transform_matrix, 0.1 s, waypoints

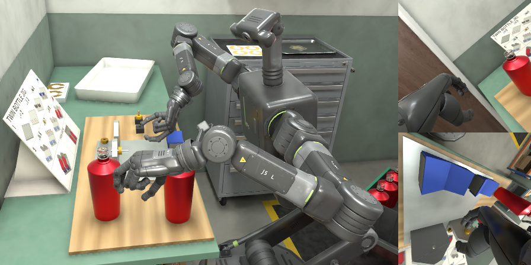R 447 -103 128, 95 -3 -32, -19 74 -64, 38, tips 15 21 124, 24 73 126, 6 73 125, -10 40 66, -21 39 59. L 512 397 238, 42 -8 -91, -89 15 -42, 40, tips 15 -19 124, 24 -75 126, 7 -74 125, -10 -40 66, -21 -39 59. Base. Camera 536 1123 762, -19 -87 -46, -98 19 5
right matrix: -0.259 -0.194 0.946 0.447 -0.671 0.741 -0.032 -0.103 -0.695 -0.643 -0.322 0.128; gripper: 0.038; thumb: 0.015 0.021 0.124; index: 0.024 0.073 0.126; middle: 0.006 0.073 0.125; ring: -0.010 0.040 0.066; little: -0.021 0.039 0.059
left matrix: -0.173 -0.893 0.416 0.512 -0.985 0.154 -0.077 0.397 0.005 -0.423 -0.906 0.238; gripper: 0.040; thumb: 0.015 -0.019 0.124; index: 0.024 -0.075 0.126; middle: 0.007 -0.074 0.125; ring: -0.010 -0.040 0.066; little: -0.021 -0.039 0.059
base: 0.000 0.000 0.000

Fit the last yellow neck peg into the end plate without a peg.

right matrix: -0.443 -0.313 0.840 0.423 -0.634 0.771 -0.047 -0.157 -0.633 -0.554 -0.540 0.144; thumb: 0.015 0.020 0.124; index: 0.024 0.074 0.126; little: -0.021 0.039 0.060
left matrix: -0.173 -0.892 0.419 0.513 -0.985 0.155 -0.076 0.397 0.003 -0.426 -0.905 0.238; index: 0.024 -0.075 0.125; ring: -0.010 -0.040 0.065; little: -0.021 -0.039 0.060
